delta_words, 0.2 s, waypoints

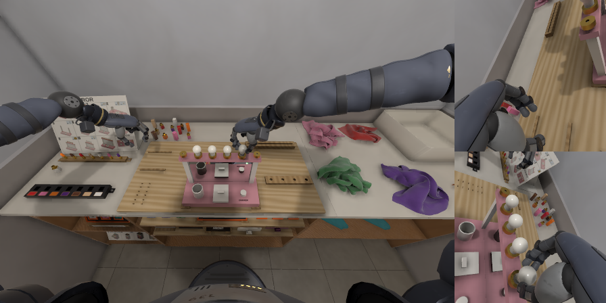R 54 383 362, -1 100 0, -81 -1 59, 22, tips 15 28 124, 23 65 125, 6 65 125, -10 43 56, -22 42 51. L -356 421 435, 0 100 1, -77 0 -64, 35, tips 16 -22 124, 23 -72 125, 6 -72 125, -10 -40 66, -21 -39 59. Base. Head 0 48. Camera 1455, 0 74 67, 100 0 0

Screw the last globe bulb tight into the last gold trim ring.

R down 1 away 1 tipnear 1 cw 13 tipright 1 close 14t500515496i499495499m500492497r500499501l501499501 L away 1 close 1t500500500i500500500m500501500r500500499l500500500 B500500500
